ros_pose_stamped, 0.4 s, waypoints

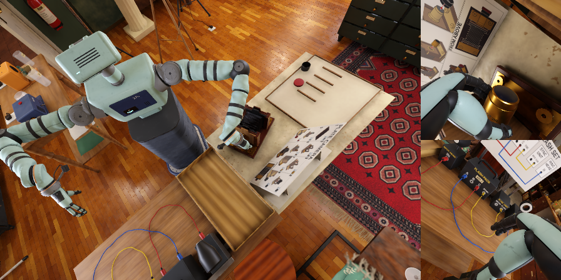R 459 -341 321, 0 0 -100, 98 17 0, 81, tips 13 -10 103, 18 89 104, 3 90 105. L 408 418 104, -56 10 -82, -71 -57 41, 49, tips 13 -8 105, 20 -70 106, 6 -70 106. Base. Camera 788 295 1037, -45 -3 -89, 34 92 -20
right_pose: {position: {x: 0.4595, y: -0.3406, z: 0.3206}, orientation: {x: 0.643, y: 0.766, z: 0.001, w: 0.001}}
right_gripper: {position: 0.0806}
right_thumb: {thumb_x: 0.0126, thumb_y: -0.0104, thumb_z: 0.1033}
right_index: {index_x: 0.0178, index_y: 0.0890, index_z: 0.1043}
right_middle: {middle_x: 0.0034, middle_y: 0.0896, middle_z: 0.1053}
left_pose: {position: {x: 0.4081, y: 0.4177, z: 0.1043}, orientation: {x: 0.840, y: -0.454, z: -0.282, w: 0.093}}
left_gripper: {position: 0.0488}
left_thumb: {thumb_x: 0.0128, thumb_y: -0.0084, thumb_z: 0.1047}
left_index: {index_x: 0.0201, index_y: -0.0698, index_z: 0.1057}
left_middle: {middle_x: 0.0057, middle_y: -0.0697, middle_z: 0.1058}
base: {forward: 0.0000, left: 0.0000, turn_left: 0.000}

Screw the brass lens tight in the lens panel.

right_pose: {position: {x: 0.4599, y: -0.3406, z: 0.3203}, orientation: {x: 0.643, y: 0.766, z: 0.001, w: 0.001}}
right_thumb: {thumb_x: 0.0126, thumb_y: -0.0103, thumb_z: 0.1033}
left_pose: {position: {x: 0.4076, y: 0.4148, z: 0.1047}, orientation: {x: 0.885, y: -0.406, z: -0.158, w: -0.161}}
left_gripper: {position: 0.0518}
left_thumb: {thumb_x: 0.0129, thumb_y: -0.0070, thumb_z: 0.1046}
left_index: {index_x: 0.0201, index_y: -0.0719, index_z: 0.1057}
left_middle: {middle_x: 0.0057, middle_y: -0.0720, middle_z: 0.1058}
base: {forward: 0.0001, left: -0.0001, turn_left: 0.000}
